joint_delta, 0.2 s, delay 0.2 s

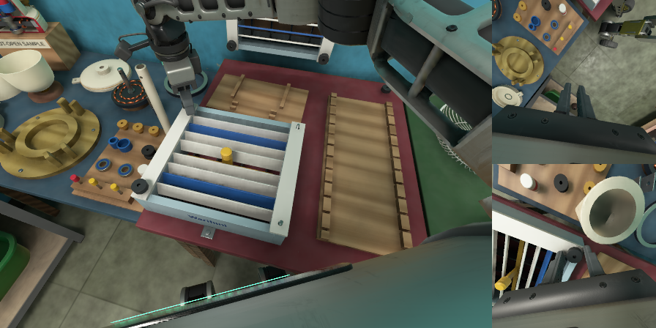R joints 94 -2 -107 55 -77 78 -44, 523 27 86, -1 0 -100, 99 16 -1, 37. L joints 112 77 -84 114 -73 113 -49, 340 349 277, 0 0 -100, -100 0 0, 13. Torso joints 360. Base. Head -13 57. Camera 108 -16 440, 52 -12 -84, -23 -97 0

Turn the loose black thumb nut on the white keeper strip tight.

R491501517500481511192463 L500500500501500500500500 B500500500
